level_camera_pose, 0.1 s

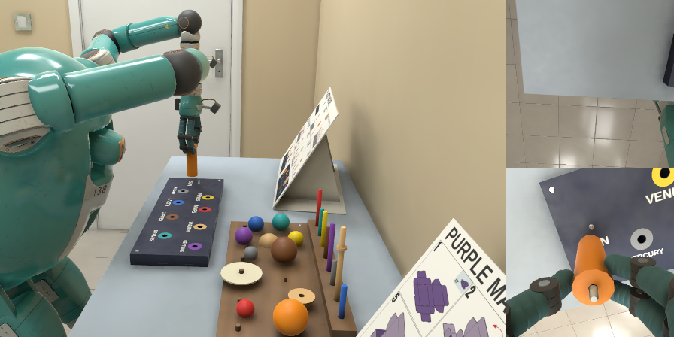R -160 383 1307, 0 100 0, -25 0 -97, 21, tips 0 -19 145, 12 19 146, -12 19 146. L -186 292 1503, 0 100 0, -1 0 -100, 126, tips 0 75 145, 12 -74 147, -12 -74 147. Base. Camera 508, 1 32 95, 100 -3 0
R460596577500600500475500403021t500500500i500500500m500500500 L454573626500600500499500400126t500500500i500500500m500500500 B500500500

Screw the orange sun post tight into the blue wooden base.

R461596576500600500475500403006t500510496i500491497m500490497
